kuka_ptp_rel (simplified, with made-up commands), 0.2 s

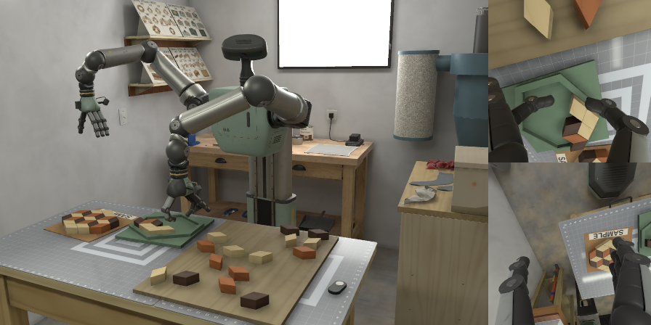R joints -10 137 2 93 -74 45 15, 446 -533 1273, 0 0 -100, 0 100 0, 126, tips 0 -75 145, 23 74 147, 0 74 147, -23 74 147. L joints 111 13 -122 93 -62 19 -19, 551 64 1040, 1 0 -100, 99 -13 1, 43, tips 0 31 129, 23 -103 129, 0 -29 131, -23 -103 129. Torso joints 836. Base. Camera 1565 1070 1570, -79 -57 -23, -58 81 -2

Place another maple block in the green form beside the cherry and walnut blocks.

L: PTP_REL {A1 1.23, A2 5.76, A3 -1.83, A4 2.70, A5 -0.21, A6 -0.19, A7 -1.22}
